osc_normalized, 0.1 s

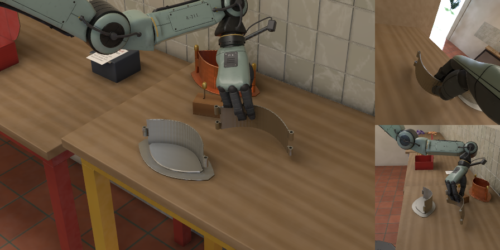R 695 -61 87, 16 -12 -98, -60 -80 0, 0, tips 20 47 148, 31 64 150, 9 64 150, -13 51 67. Camera 45 -1173 928, 33 76 -56, 91 -42 -3

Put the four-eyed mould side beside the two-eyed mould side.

[0.000, 0.000, 0.000, 0.000, 0.000, 0.000, 1.00, 0.000, 0.000, 0.000, 0.000, 0.000, 0.000, 0.000, 0.000, 0.000, 0.000, 0.000, 0.000]
